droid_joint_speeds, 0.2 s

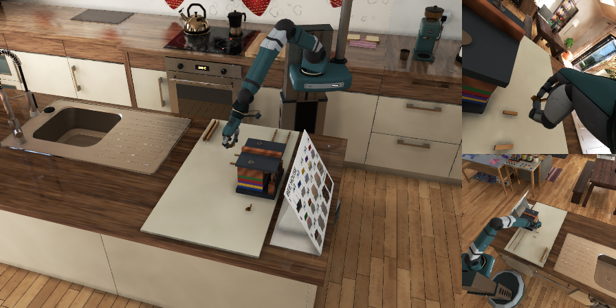R joints 44 48 87 5 0, 556 -463 114, 4 -3 -100, 71 -70 5, 3, tips 18 33 106, 18 58 108, 7 45 63. Torso joints 768. Base. Camera 2126 -507 1227, -81 2 -59, 4 100 -2

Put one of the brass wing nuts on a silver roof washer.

[-0.21, -0.43, 0.18, 0.25, 0.03, 1.00, 0.000, 0.000, 0.000, 0.000, 0.000, 0.000, 0.000, 0.000, 0.000, 0.000, 0.000, 0.000, 0.00]
